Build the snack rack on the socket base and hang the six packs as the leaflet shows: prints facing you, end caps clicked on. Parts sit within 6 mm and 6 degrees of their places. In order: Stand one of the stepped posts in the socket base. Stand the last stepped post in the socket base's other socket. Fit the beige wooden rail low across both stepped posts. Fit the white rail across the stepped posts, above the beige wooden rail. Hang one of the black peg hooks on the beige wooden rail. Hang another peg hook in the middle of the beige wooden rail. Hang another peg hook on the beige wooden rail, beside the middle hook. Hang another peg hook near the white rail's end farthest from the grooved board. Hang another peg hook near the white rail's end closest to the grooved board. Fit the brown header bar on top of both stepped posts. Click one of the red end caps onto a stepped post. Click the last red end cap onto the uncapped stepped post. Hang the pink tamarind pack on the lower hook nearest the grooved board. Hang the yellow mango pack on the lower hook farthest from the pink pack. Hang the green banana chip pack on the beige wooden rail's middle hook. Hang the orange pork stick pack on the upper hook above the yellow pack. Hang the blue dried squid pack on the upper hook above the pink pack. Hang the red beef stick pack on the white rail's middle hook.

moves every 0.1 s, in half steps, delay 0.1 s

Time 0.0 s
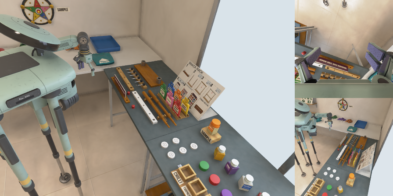C539 R410688546500600500424500565120e329651515

hold
B501501499
B504504497
B507508495
B511513493
B515517490
B519521487
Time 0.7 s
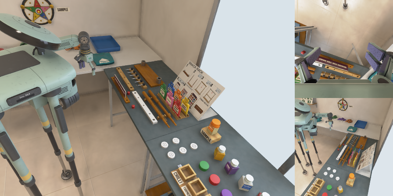C539 R411688549500600500425500566120e329651519

B521524485
B525528482
B528532480
B531535479
B533537477
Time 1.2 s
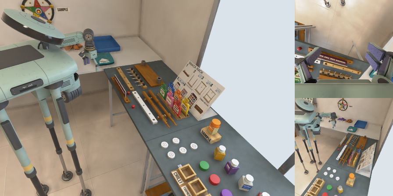C539 R416688564500600500429500570120e332651539

B535538476
B537540474
B538542474
B539543473
B540544472
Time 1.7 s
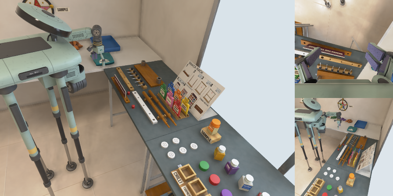C539 R425688586500600500435500576120e340651569

B540544472
B540545472
B539544473
B539542473
B538541474
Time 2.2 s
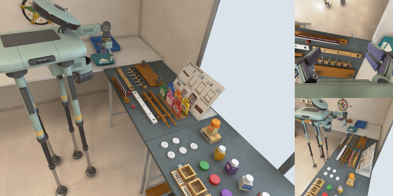C539 R438688611500600500443500582120e351651602

B536540475
B533537477
B532535478
B530533479
B527531481
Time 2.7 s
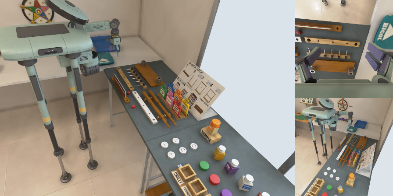C539 R451688630500600500451500587120e365651630

B523527483
B520523486
B517519488
B514515491
B510511493
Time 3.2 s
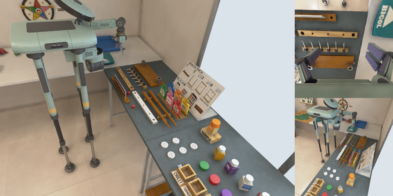C539 R460688642500600500456500590120e374651647

B506507496
hold
hold
hold
hold
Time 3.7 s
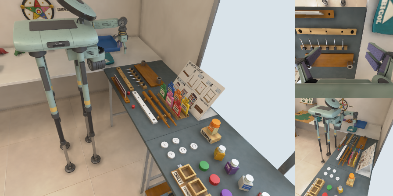C539 R464688646500600500458500591120e377651651

hold
R508504488500500500460
R518510474500498500460
R531518457498492501460
R542522442496486501460e550500526
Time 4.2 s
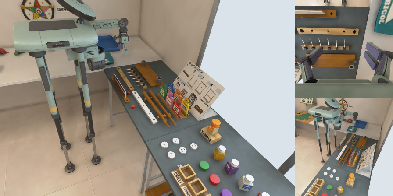C539 R466689642500600500456500590110e378650652

R549524426496480501460e567498531
R559526416496474500460e581502534
R561524411494472502460e589490527
R561522411494470502461e602502528
R560520414494470502500e610514527
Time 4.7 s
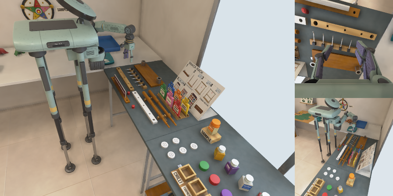C539 R480696621498600496438502578065e397648659

R559518412494470502500e617518523
R560516409497468503500e621508510
R560514409497468503500e621508500
R558512410497468503500e622514491
R558512410499466503500e623512480
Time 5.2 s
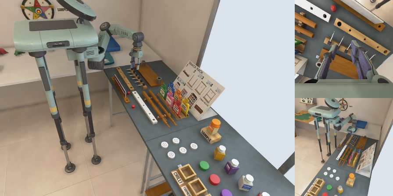C539 R495700600496600493420501560040e429650662

R556512411501466504500e620510468
R556510409501466504500e621516459
R557510406503466503500e617512448
R555510407506468504500e604494436
R551512408508468504500e601500428
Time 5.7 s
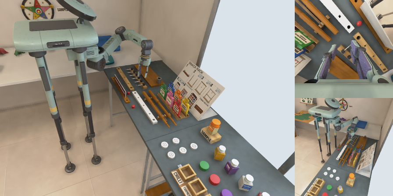C539 R511703573494600494405496530040e462653653

R549512409507468502500e593500423
R551514407509468501500e592508415
R549514407511470502500e585510407
R547518403513470501500e577502397
R547522408515470499500e561492394
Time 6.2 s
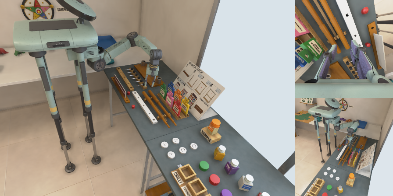C539 R523706550491600500400491504040e487654630

R545526409516472498500
R542530407516472498500
R541536408518472496500
R537542416518472496500
R531546429517474494500
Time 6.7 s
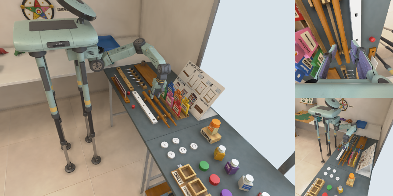C539 R535715523489598515404493474040e502654598

R524546444515478494500
R516538468511484496500
R508530488507488497500
R504516499503494497500
hold
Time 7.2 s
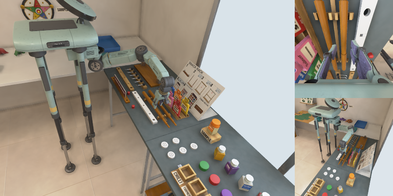C539 R539725512488596524409499458040e506660579

hold
hold
hold
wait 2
R499514503
R496530506
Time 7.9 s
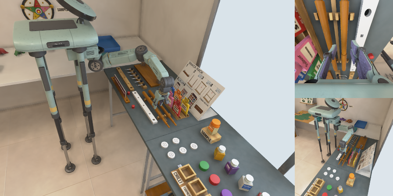C539 R539725512489597524409500458040e506660579

R495538508
R495538508
R496536508
R496530508
R498524505
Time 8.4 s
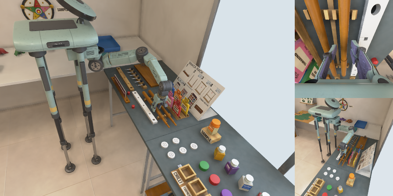C539 R538735515489597524409500458040e507663581

R498520505
R500512504
hold
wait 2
R499500498500500500460
hold
